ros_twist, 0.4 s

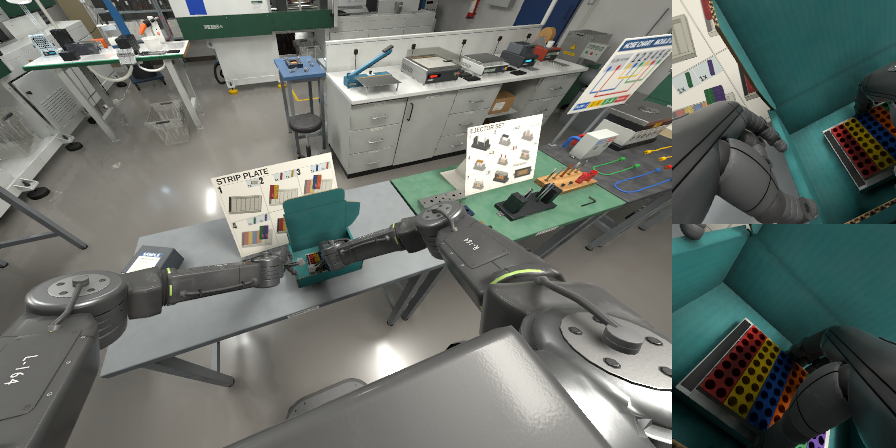R 538 -127 14, 2 0 -100, 100 -2 2, 81, tips 12 -8 104, 18 88 105, 3 87 105, -11 87 102, -23 81 89. L 517 -11 78, 0 -30 -95, -100 -3 1, 33, tips 14 -8 105, 13 -71 105, 5 -36 62, -9 -34 55, -17 -33 50. Base. Head -19 50. Camera 118 -24 729, 61 -21 -77, -33 -95 0

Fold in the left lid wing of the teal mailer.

right_twist: {linear: {x: 0.001, y: 0.001, z: 0.036}, angular: {x: 0.00, y: 0.00, z: 0.00}}
right_gripper: {position: 0.081}
right_thumb: {thumb_x: 0.000, thumb_y: -0.028, thumb_z: -0.009}
right_index: {index_x: 0.000, index_y: 0.021, index_z: -0.007}
right_middle: {middle_x: 0.001, middle_y: 0.015, middle_z: -0.001}
right_ring: {ring_x: 0.000, ring_y: 0.013, ring_z: 0.000}
right_little: {little_x: 0.000, little_y: 0.003, little_z: -0.003}
left_twist: {linear: {x: 0.002, y: -0.001, z: -0.001}, angular: {x: 0.00, y: 0.02, z: 0.00}}
left_gripper: {position: 0.018}
left_thumb: {thumb_x: 0.008, thumb_y: -0.031, thumb_z: -0.005}
left_index: {index_x: 0.005, index_y: 0.037, index_z: -0.003}
left_middle: {middle_x: 0.000, middle_y: 0.000, middle_z: -0.005}
left_ring: {ring_x: 0.000, ring_y: 0.000, ring_z: -0.005}
left_little: {little_x: 0.001, little_y: 0.000, little_z: -0.006}
cmd_vel: {linear: {x: 0.000, y: 0.000}, angular: {z: 0.000}}
head: {pan: 0.00, tilt: 0.00}
